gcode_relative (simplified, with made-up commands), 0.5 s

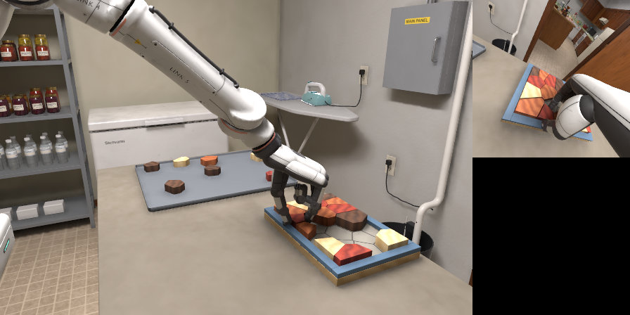R 789 29 893, 1 0 -100, 97 -23 1, 15, tips 21 42 177, 21 93 178, 10 64 91, -14 60 81, -31 59 73. Base. Camera 388 -586 1283, 35 88 -32, 93 -38 -2

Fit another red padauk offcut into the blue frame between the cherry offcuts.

G91 G1 X0.0 Y0.0 Z0.0 A0.0 B0.0 C0.0 S19.0
M100 (thumb) -0.1 -4.6 -0.2
M100 (index) -0.1 2.2 -0.6
